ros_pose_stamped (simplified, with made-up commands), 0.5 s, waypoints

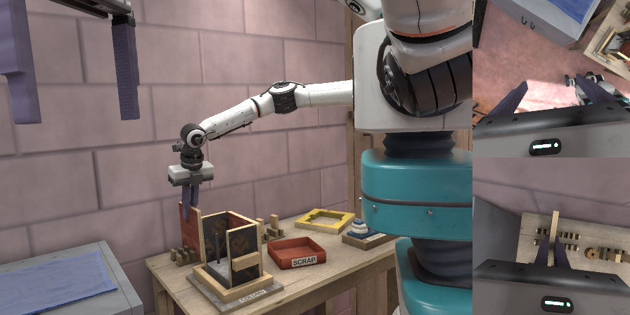R 645 -159 143, 24 -17 -96, -58 -81 0, 11. L 416 405 450, 0 0 -100, 0 -100 0, 128. Base. Camera 127 675 431, 38 -92 -12, -92 -37 -6
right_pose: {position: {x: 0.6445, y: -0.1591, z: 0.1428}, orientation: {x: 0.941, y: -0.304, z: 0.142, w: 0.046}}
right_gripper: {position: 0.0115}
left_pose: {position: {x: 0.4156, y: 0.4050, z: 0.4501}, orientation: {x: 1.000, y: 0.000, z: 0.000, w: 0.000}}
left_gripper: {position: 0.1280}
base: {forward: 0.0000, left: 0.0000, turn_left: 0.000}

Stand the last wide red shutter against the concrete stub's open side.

right_pose: {position: {x: 0.6445, y: -0.1592, z: 0.1624}, orientation: {x: 0.941, y: -0.304, z: 0.143, w: 0.046}}
right_gripper: {position: 0.0004}
base: {forward: -0.0001, left: 0.0000, turn_left: 0.000}
